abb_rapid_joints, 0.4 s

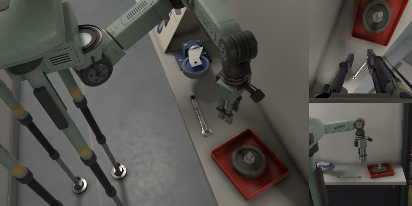R joints -19 110 79 106 67 95 -30, 587 -278 116, 0 1 -100, -86 -51 0, 37. Torso joints 619. Camera 333 -761 863, 5 62 -78, 96 -25 -13
MoveAbsJ [-19.3,110.4,78.6,106.1,67.1,95.1,-30.2], vmax, fine, tool0;
g_MoveTo 37.0;
Set_torso [618.6];

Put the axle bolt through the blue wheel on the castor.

MoveAbsJ [-2.1,110.6,86.3,91.3,69.6,92.7,-39.9], vmax, fine, tool0;
g_MoveTo 26.3;
